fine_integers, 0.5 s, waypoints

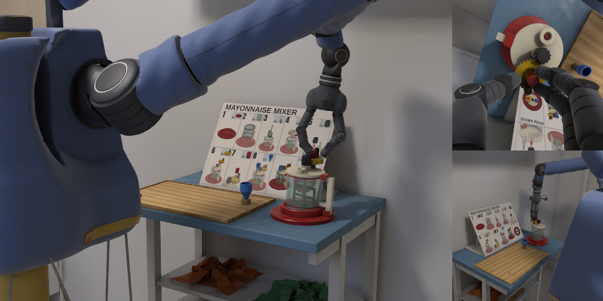R 661 -342 186, -11 12 -99, -47 87 15, 19, tips 0 -22 177, 15 20 178, -15 20 178. Camera -806 -1283 514, 74 64 -19, 66 -75 0
66067,-34196,18551,7471,-29664,-2139,1930,0,-2160,17654,1517,2022,17796,-1517,2016,17818

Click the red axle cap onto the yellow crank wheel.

65782,-33626,20315,7472,-29661,-2142,1867,0,-2186,17661,1517,2094,17797,-1517,1916,17788
